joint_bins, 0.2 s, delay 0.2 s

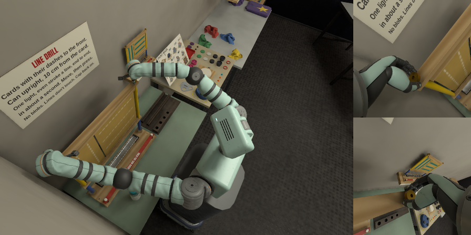R joints 121 27 -112 48 132 -102 116, 616 -126 624, 0 0 -100, 68 -73 0, 22, tips 13 23 104, 20 57 105, 5 59 105. L joints 75 32 34 60 59 -138 24, 585 432 624, 1 -1 -100, -99 12 -1, 22, tips 13 -23 104, 20 -58 105, 6 -58 105. Torso joints 450. Base. Camera 65 466 1481, 21 -51 -84, -85 -52 10

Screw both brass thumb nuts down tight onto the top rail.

131 152 134 161 108 167 78 80 128 126 128 128 131 128 128 130 128 124 120 118 146 101 130 169 79 128 131 128 128 126 128 128 126 128 127 128 128 128
